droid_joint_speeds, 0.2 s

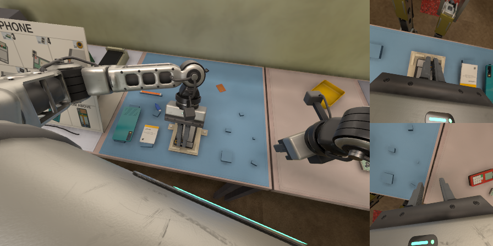R joints 63 55 -86 132 -130 80 39, 361 -167 93, 30 5 -95, 62 -77 15, 40. L joints 47 33 -72 99 -93 99 -109, 286 109 34, -55 -9 -83, -15 99 -1, 6. Torso joints 456. Base. Head 22 60. Camera 102 25 502, 46 19 -87, 38 -93 0

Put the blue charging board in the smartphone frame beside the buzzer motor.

[0.00, 0.00, 0.00, 0.00, 0.00, 0.00, 0.00, 0.64, -0.01, -0.01, -0.01, -0.03, -0.02, -0.02, -0.03, 0.97, 0.000, 0.000, 0.000, 0.00, 0.00, 0.00]
